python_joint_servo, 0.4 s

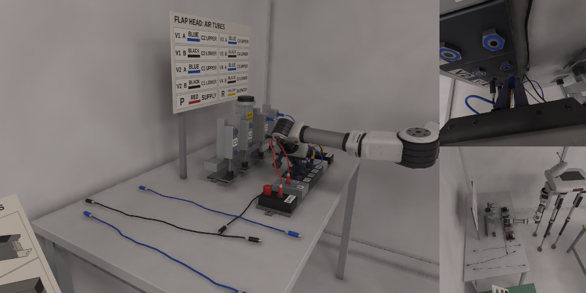R joints -63 76 86 74 59 82 -97, 791 105 916, 0 -72 -69, 100 0 1, 11. Torso joints 685. Base. Camera 469 1195 1300, 50 -82 -28, -85 -52 1
arm.servo_j([-1.103, 1.322, 1.495, 1.290, 1.031, 1.440, -1.693])
arm.gripper.move(0.011)
torso.move(0.685)
base.move(0.000, 0.000, 0.000)

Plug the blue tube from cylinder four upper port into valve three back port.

arm.servo_j([-1.102, 1.320, 1.496, 1.285, 1.027, 1.446, -1.693])
arm.gripper.move(0.029)
